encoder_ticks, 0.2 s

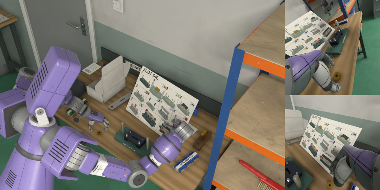R joints 61 27 11 80 53 -94 -12, 574 -306 153, -9 39 -92, 97 26 1, 0, tips 21 44 80, 18 47 124, 6 43 74, -10 40 66. L joints 101 51 -109 120 38 -40 47, 429 84 38, 0 0 -100, -71 71 0, 61, tips 15 -9 124, 24 -85 126, 6 -84 126, -10 -40 66. Torso joints 441. Base. Camera -361 -878 1398, 58 47 -67, 63 -78 -1
2740,2357,2172,2962,2657,980,1913,0,21,44,80,18,47,124,6,43,74,-10,40,66,3200,2627,806,3416,2483,1592,2585,61,15,-9,124,24,-85,126,6,-84,126,-10,-40,66,441,0,0,2048

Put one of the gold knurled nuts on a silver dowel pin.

2740,2357,2172,2962,2657,980,1913,0,21,44,80,17,48,124,6,43,74,-10,40,66,3178,2622,804,3396,2470,1612,2580,52,15,-14,124,24,-80,126,6,-79,126,-10,-40,65,441,0,0,2048
